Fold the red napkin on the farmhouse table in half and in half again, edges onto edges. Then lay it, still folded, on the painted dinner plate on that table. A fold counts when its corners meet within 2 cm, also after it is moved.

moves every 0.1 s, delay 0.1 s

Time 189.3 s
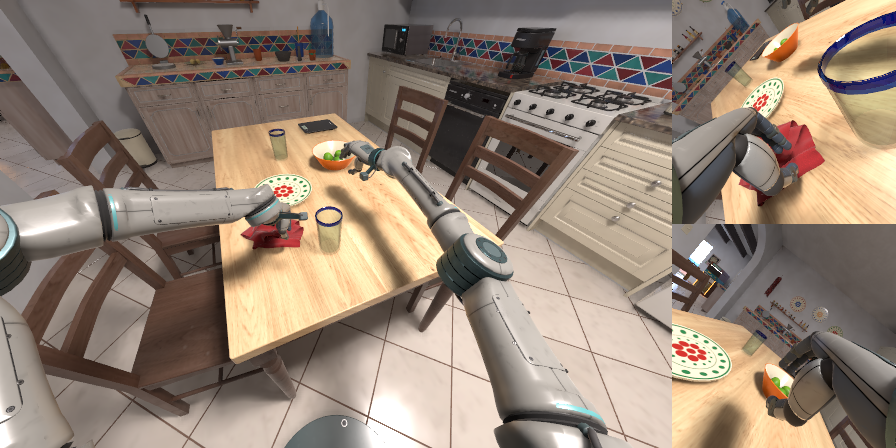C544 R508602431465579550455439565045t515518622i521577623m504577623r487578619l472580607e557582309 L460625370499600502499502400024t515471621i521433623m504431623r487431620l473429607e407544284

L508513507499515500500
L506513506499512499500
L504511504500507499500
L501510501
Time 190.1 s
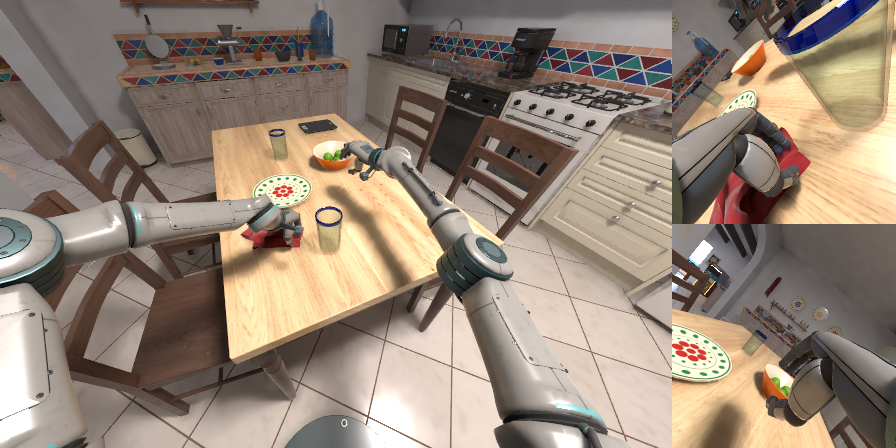C544 R508602431465579550455439565045t515518622i521577623m504577623r487578619l472580607e557582309 L464635373500600501478501403027t515473622i521432623m504431623r487431620l473429607e407551287

L500504500
hold
hold
Li500501500r500504500l500504500
Lt501492498i500504499m500502499r500506500l500506500
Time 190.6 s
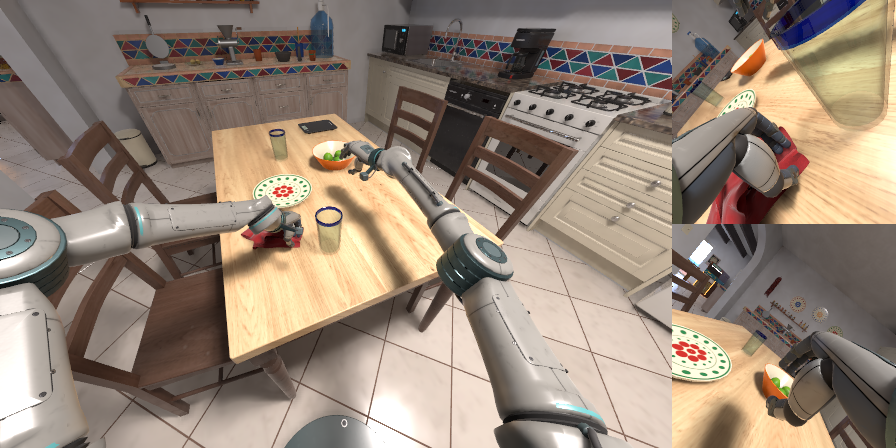C544 R508602431465579550455439565045t515518622i521577623m504577623r487578619l472580607e557582309 L464635373501600501478501403027t515473622i521432623m504432623r487431620l473429607e407551288

Lt502485496i500508499m500504499
Lt502480493i500510498m500506498
Li500508498
Lt501492498i500505499m500504500r500502500l500502500
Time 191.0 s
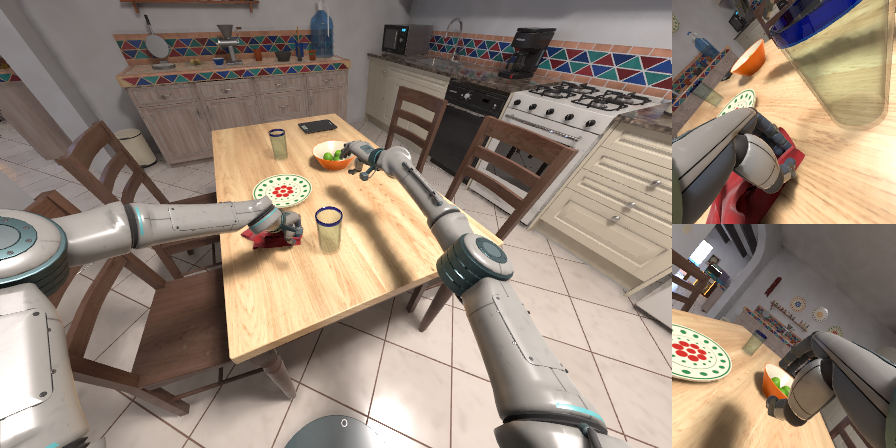C544 R508602431465579550455439565045t515518622i521577623m504577623r487578619l472580607e557582309 L464636373501600501478501403004t516458617i521440621m504436621r487437620l473435607e407551288

Lt500501502i500501500m500502501l500503500
Lt500497500i500504499m500502500r500503500
Lt500496499i500505499m500503500r500503500l500503500
Lt501494498i500506499m500504500r500503500
Lt501494498l500502500
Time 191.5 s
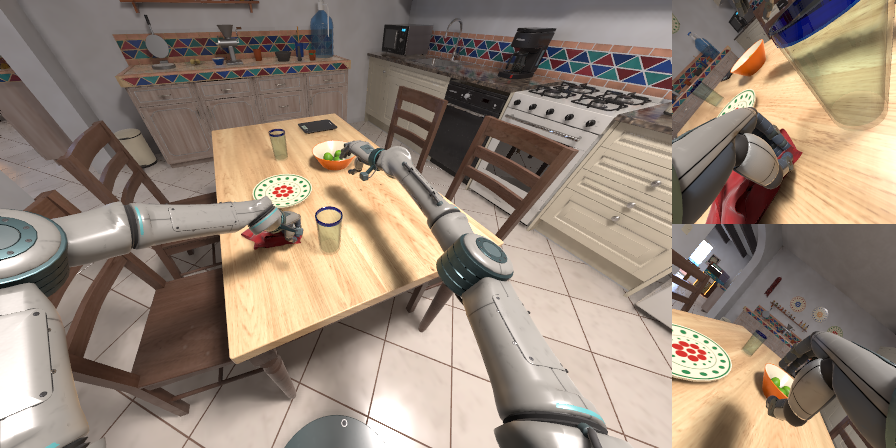C544 R508602431465579550455439565045t515518622i521577623m504577623r487578619l472580607e557582309 L464636373501600501478501403000t517455617i521442622m504440621r487441620l473439607e407551288

Lt501492497i499507498m500504499r500502500l500502500
Li499508497r500502500l500503500
Lt501491496m500503499r500502500
hold
Li500509498
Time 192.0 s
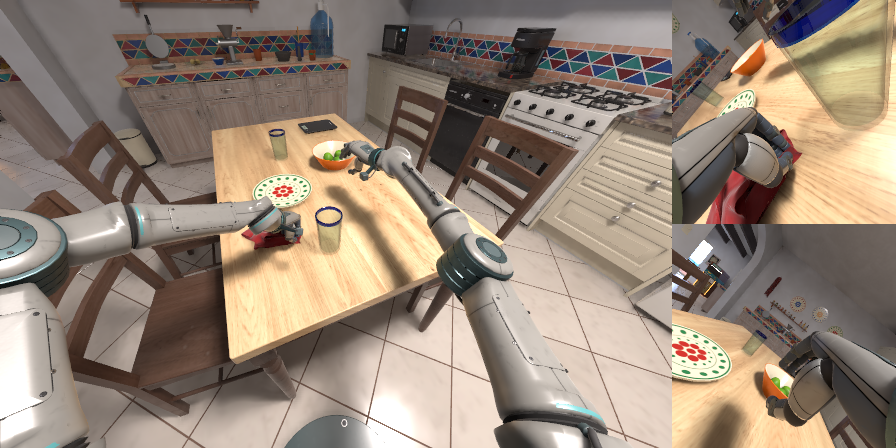C544 R508602431465579550455439565045t515518622i521577623m504577623r487578619l472580607e557582309 L464636373501600501478501403000t516454617i520441622m504442621r488443620l472442607e407551288

hold
Lr500501500
Lt501490496i500511497m500504500r500502500l500502500
L499501499
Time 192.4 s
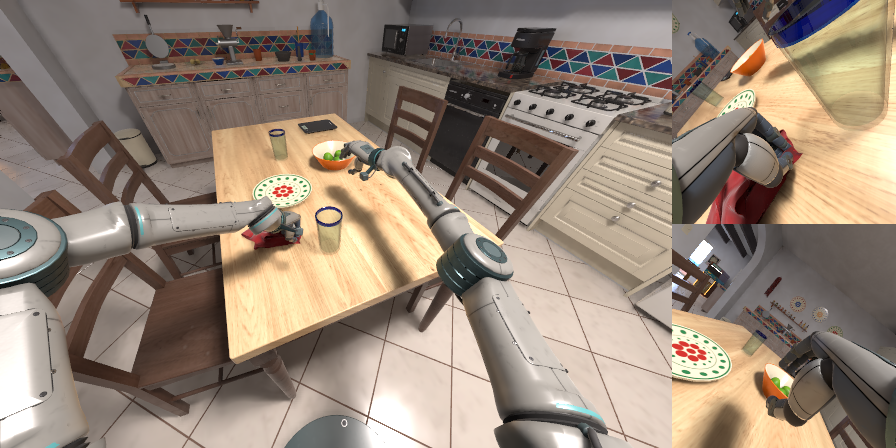C544 R508602431465579550455439565045t515518622i521577623m504577623r487578619l472580607e557582309 L464636373501600501478501403000t517455618i521442622m504443621r488444620l472443607e407551288

L498498499r500502500
L497494500t501488495i499511496m500504498r500502500l500502500
L496489500i499512496m501504498
L496485500
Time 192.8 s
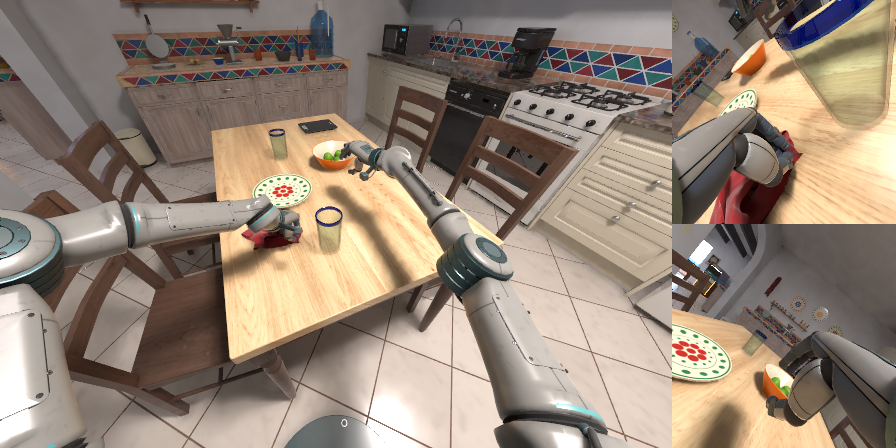C544 R508602431465579550455439565045t515518622i521577623m504577623r487578619l472580607e557582309 L463633373501600501478501402000t517454618i521441622m504444621r488447620l472445607e406550286

L496484500
L495485500m500504499
L495485500
L496488500
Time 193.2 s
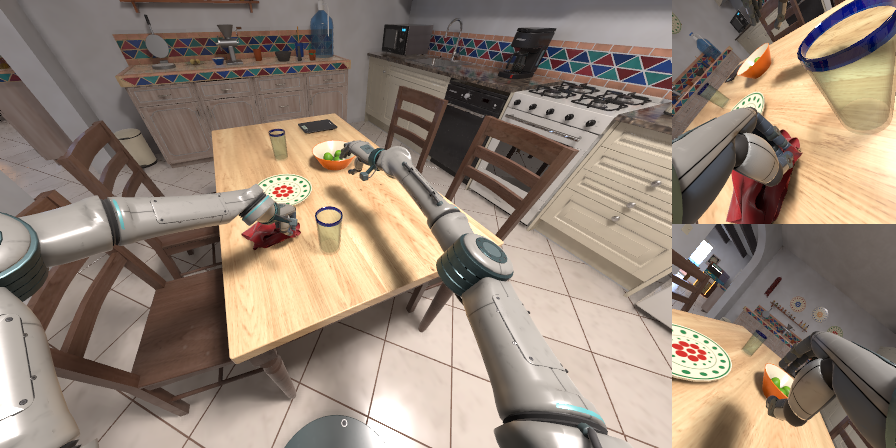C544 R508602431465579550455439565045t515518622i521577623m504577623r487578619l472580607e557582309 L461627373501600501478501402000t517454618i522441622m504444622r488447620l472445607e404548284

L498491500
L499494500
L499498500
hold
